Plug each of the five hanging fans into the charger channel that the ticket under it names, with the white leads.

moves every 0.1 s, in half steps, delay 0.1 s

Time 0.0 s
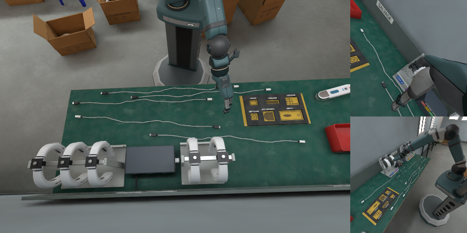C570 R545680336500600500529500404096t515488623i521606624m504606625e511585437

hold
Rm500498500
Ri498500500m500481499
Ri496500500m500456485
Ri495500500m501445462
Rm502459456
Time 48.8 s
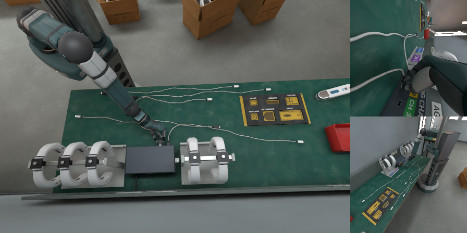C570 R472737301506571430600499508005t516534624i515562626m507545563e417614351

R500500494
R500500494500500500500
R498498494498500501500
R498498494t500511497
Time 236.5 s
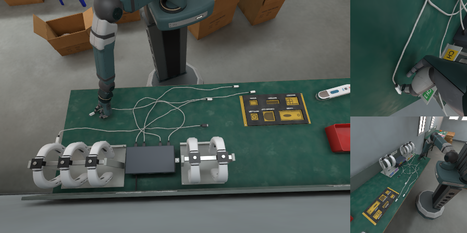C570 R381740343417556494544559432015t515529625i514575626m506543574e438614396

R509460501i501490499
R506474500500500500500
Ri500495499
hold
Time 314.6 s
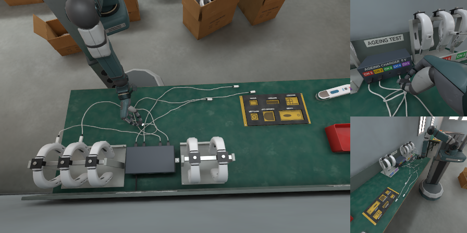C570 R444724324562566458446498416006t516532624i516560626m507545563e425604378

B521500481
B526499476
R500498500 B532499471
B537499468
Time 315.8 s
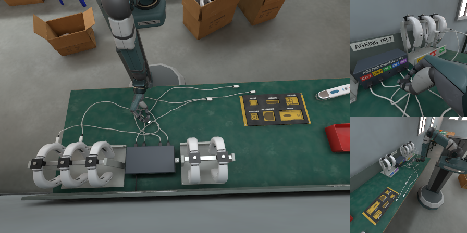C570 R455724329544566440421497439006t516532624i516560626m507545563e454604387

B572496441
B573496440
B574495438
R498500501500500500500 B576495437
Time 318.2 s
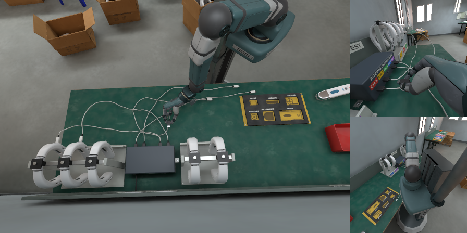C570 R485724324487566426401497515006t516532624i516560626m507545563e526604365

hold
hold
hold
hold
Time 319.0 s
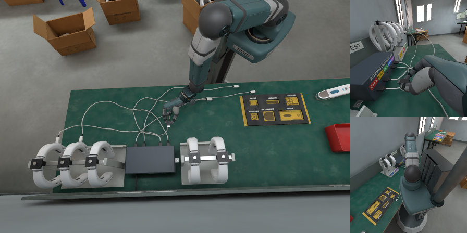C570 R485724324487566426401497516006t516532624i516560626m507545563e526604365

R435506474503500501500
R421508468505500503500
R423508467503500503500t501512497i502488496
R431512467503500503500t501514496i502486495
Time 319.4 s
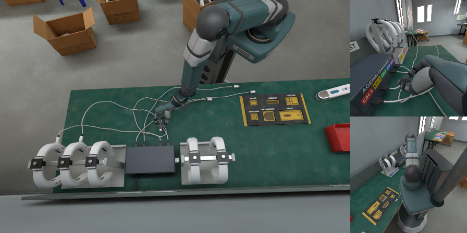C570 R472725319486568428401496516006t516532624i516560626m507545563e525606365

R442520468t501516495i502484494
R461528468503498501500t501518494i503483494
R482534468501496502500t501520493i503481493
R494536468501496502500t502521493
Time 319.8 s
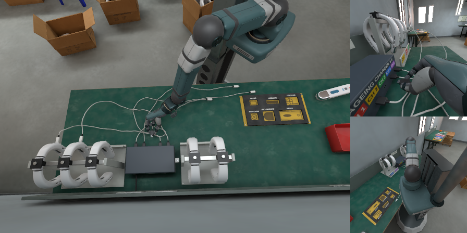C570 R462731310486569429401494514005t516533624i516560626m507545563e523616363

R499534471500496500500t501515495i502486495
R500526473500496500500t501509497i502491497
R501518477
R500508481500498500500
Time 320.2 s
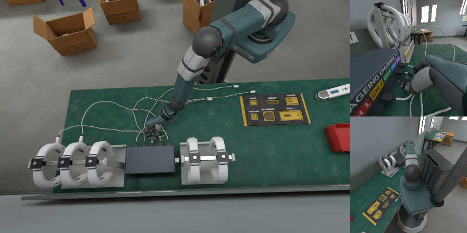C570 R461736305488569428401494511005t516533624i516561626m507545563e523622361

R500504485500498500500i501490497
hold
hold
hold
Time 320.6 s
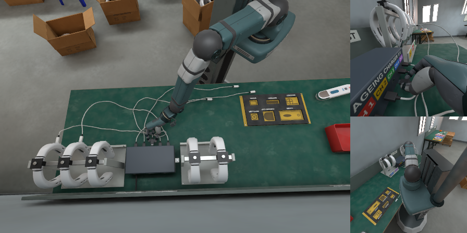C570 R461737302489569428401494510005t516533624i515561626m507545563e523624360

R501500497498500501500
R502500493496502499500
R501500491494502500500
R500498494494502500500
R501500496496502499500
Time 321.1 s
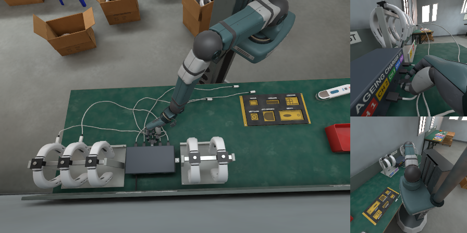C570 R462737301488566426401495511005t516533624i515561626m507545563e524625359

R502500493496502499500
R502500493
R500500494498500501500
R500500494
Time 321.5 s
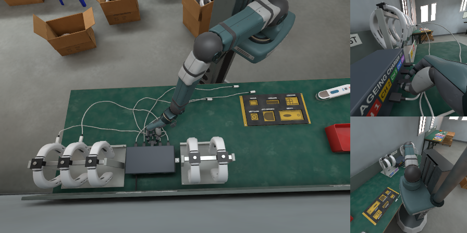C570 R462737300488564424401496512005t516533624i515561626m507545563e524626359

R500500494
R500500494498500501500
R500500494
Rt501512497i502488496
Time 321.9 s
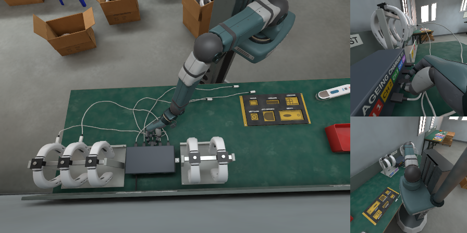C570 R462737299488564424401496512005t516533624i515561626m507545563e524626358

Rt501513496i502486495
Rt502515496i503484495
Rt502517495i503482494
Rt503523492i504477491
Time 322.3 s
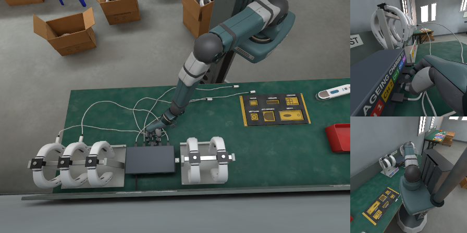C570 R462737298488564424401496512005t515533624i515560626m507545563e524627358

R498500494t505533485i507466483m500500501
R499502490t505536482i508464480
R499502490500498500500t505536482i508463480
R498504488m500500499
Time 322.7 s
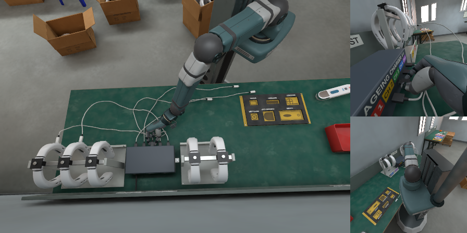C570 R462737298488563424401496512003t515534624i515560626m507545563e524627358

R500504485
R500504485
R502504485500498500500
R502502485502498499500
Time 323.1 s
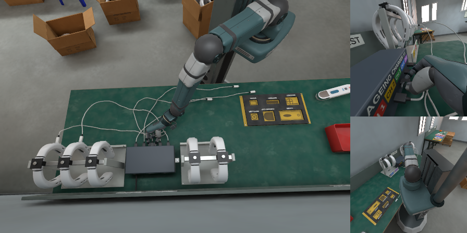C570 R462737297489563424401496511003t515535624i515561626m507545562e524627358

R502502485505498494500
R500502487506498492500
R500504487501498497500
R501504489495498506500
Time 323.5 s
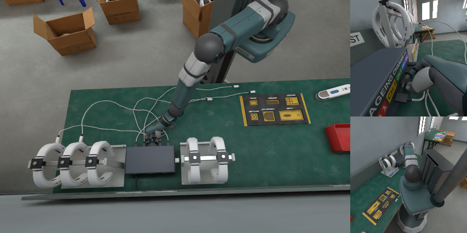C570 R462737296491566425401499511003t513536623i515561626m507545562e525626358

R503506491491498511500t509534483i508462479
R503506491491498511500
R501504489497498503500
R500502487505498494500
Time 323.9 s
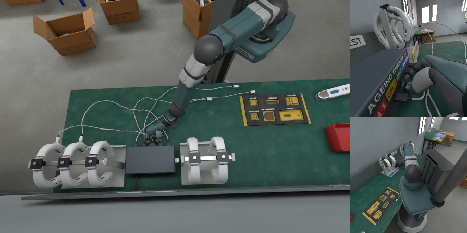C570 R462737296487561422401493511002t514536623i515562626m507545562e524629357

hold
hold
R499504490
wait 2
R500502494500500500500
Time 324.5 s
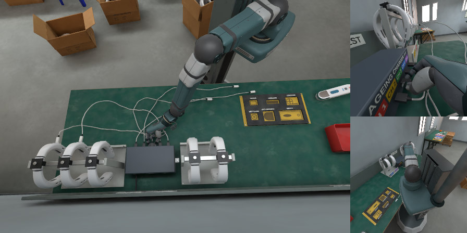C570 R462737296489564424401496511002t514536623i515562626m507545562e525627357

R499502498
R499502503
R497502505500502500500
hold
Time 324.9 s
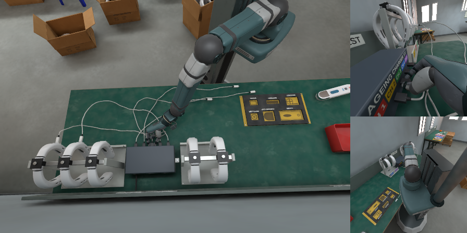C570 R462737297489563424401496511003t515536623i516561626m507545562e524627358

hold
R499500503t508534483
hold
hold
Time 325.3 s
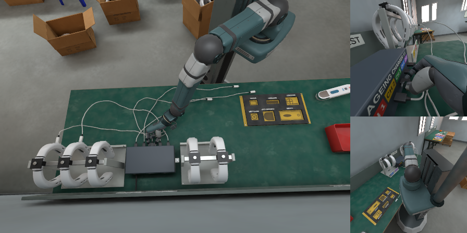C570 R462738297489563424401496511003t516535624i516561626m507545562e524627358

R500500500500500500500
R501500497t503518493i503479492
Rt499500500i500499500
Rt500498500i500502500
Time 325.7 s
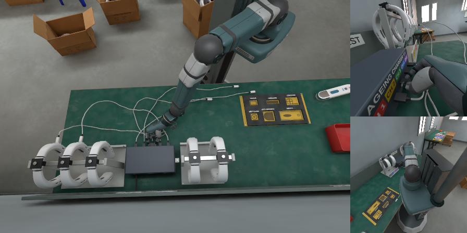C570 R462737297489563424401496511004t515535624i515562626m507545562e524627358

Rt501496500i500504500
Rt501492500i500507499m500500502
Rt500491500i500506499m500497504
Rt500495500i500503499m500499506
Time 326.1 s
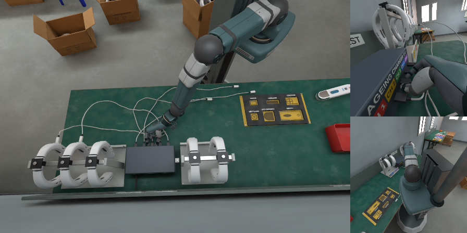C570 R462738297489563424401496511014t516527624i515569626m507544564e524627358

Rt500498501i500499500m500500506
R500492508m500500506
R503478522500502500500t499499501m499500506
R505466536500504500500t499500500m499499503
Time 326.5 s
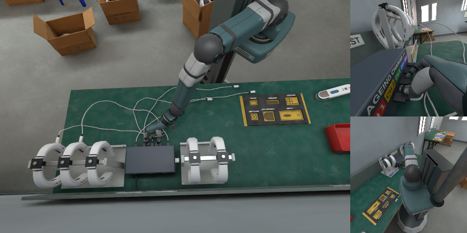C570 R462736299488564424401496512016t516525625i515568626m507543572e524625358

R505462542500506500500m500500502
R502462554500508500500t500499500i500501500
R499466570500510500500t500499500
R508470579500510500500
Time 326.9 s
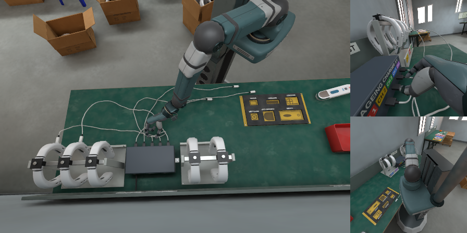C570 R463728311484564425402496518016t515525625i515569626m507543574e523615363

R526472578502510499500
R554480561501504497500
R583488537501498497500
R600494517501492497500
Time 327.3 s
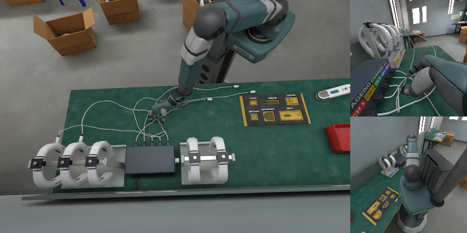C570 R470724323481564426402497521017t515525625i515569626m507543574e523608367

R607498508503490497500
R609498506503488497500
R609498506501486497500
R608498504501486497500
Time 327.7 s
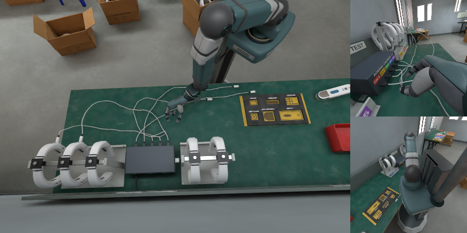C570 R493723326488566426401498514017t515525625i515569626m507543574e527603364

R608498504501486496500
R585498503501488496500
R544500499
hold
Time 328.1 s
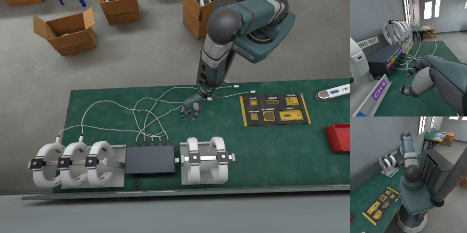C570 R512722327496567426400500505017t515525625i515569626m507543574e533603358

hold
hold
hold
hold
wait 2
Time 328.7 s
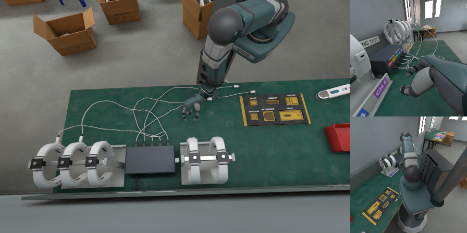C570 R513723327497567425400500505017t515525625i515569626m507543574e533603358

B499500503
B494500510
B487500519
B479500527
R500500500 B473500532
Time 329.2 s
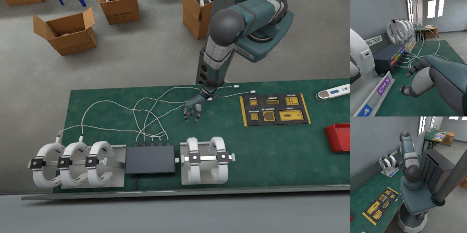C570 R515723326500567425400500500017t515525625i515569626m507543574e534603357

R502500499500498500500 B467499540
B462499548
B457499556
R498500501500500500500 B453499562
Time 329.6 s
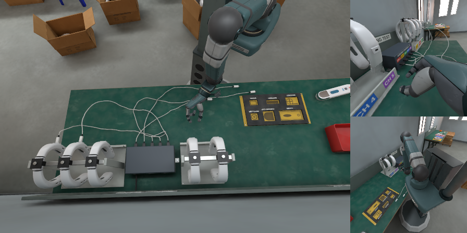C570 R519723326512567427401500484017t515525625i515569626m507543574e531603360

B450498570
B448498575
R502500499 B447498577
B447498579
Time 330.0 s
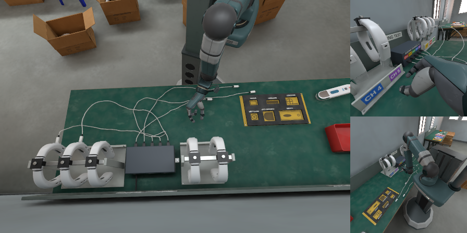C570 R523723327528567431407500463017t515525625i515569626m507543574e528603364

B448497580
B449497578
B452498574
B455498569
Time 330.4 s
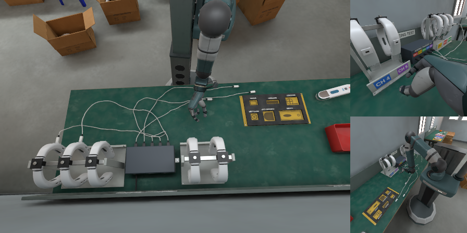C570 R528722330543567439418500442017t515525625i515569626m507543574e524603366

B459498564
B464498556
R499500498 B470499547
B477499536
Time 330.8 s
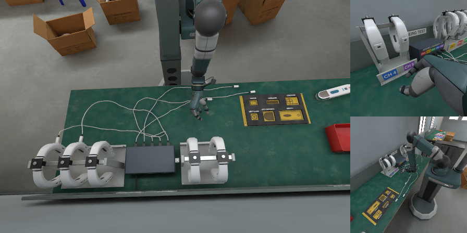C570 R531723332553567448430500428017t515525625i515569626m507543574e521603367

B483500527
B490500517
R500500500
hold
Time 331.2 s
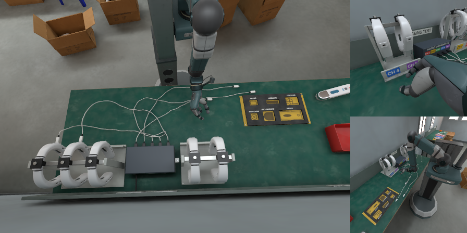C570 R532722333557567452435500424017t515525625i515569626m507543574e520603367

hold
hold
hold
R536502522500490500500t500501500i500499500 B500500500
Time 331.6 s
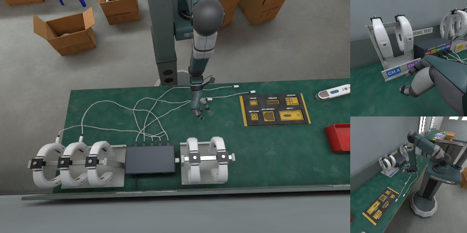C570 R532723333556567452435500424017t515525625i515569626m507543574e521603367

R571504545500480500500
R586506555500476500500
R587506557500474500500
R589506556500474500500
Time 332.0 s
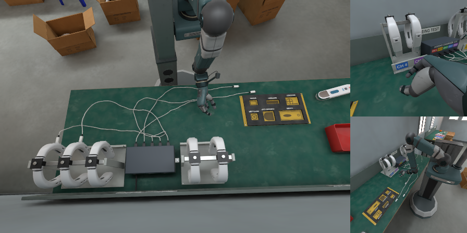C570 R544723340561567458444500417016t515525625i515568626m507543574e529604368

R591506556500472500500
R590506554500472500500
R588506554500472500500
R589506556499472498500
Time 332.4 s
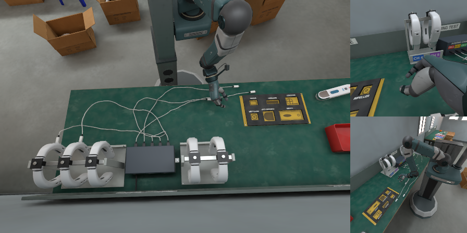C570 R562725352568567471461500408016t515525625i515568626m507543574e545607371

R591506556499472498500
R591504556502470499500
R591504556502470499500
R588506554500472500500
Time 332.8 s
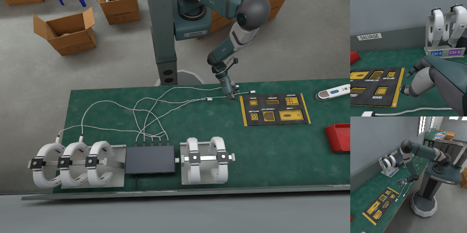C570 R583726366573567488484500401015t515525625i515568626m507543574e563608381

R583512552500474500500
R564528539500480500500
R543542524500488500500
R524550511500494500500
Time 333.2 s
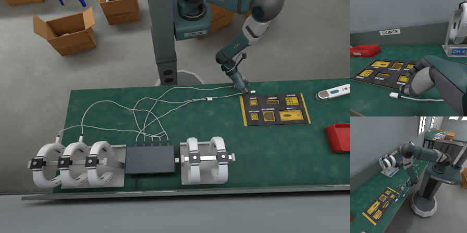C570 R597729374574567499499500400015t515525625i515568626m507543574e572611387

R514548506
R507530502500498500500
R503510501500500500500
R498500501
